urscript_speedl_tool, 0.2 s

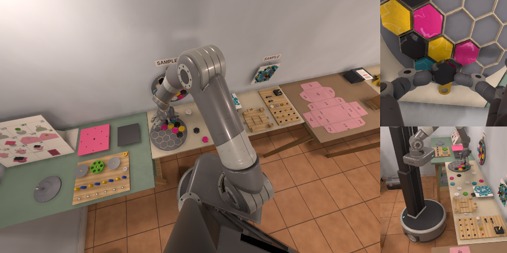R -162 824 447, -4 100 6, -94 -2 -33, 36, tips 0 -31 158, 30 110 168, 0 28 160, -30 111 167. Base. Head 19 64. Camera 877, 0 90 43, 100 0 0

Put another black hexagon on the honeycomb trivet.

speedl(in_tool([-0.041, 0.189, 0.034, -0.01, 0.00, 0.21]), a=5)
rq_move(220)
set_thumb([0.000, 0.000, 0.000])
set_index([0.000, 0.000, 0.000])
set_middle([0.000, 0.000, 0.000])
set_ring([0.000, 0.000, 0.000])
set_base([0.000, 0.000, 0.00])
set_head([0.00, 0.00])
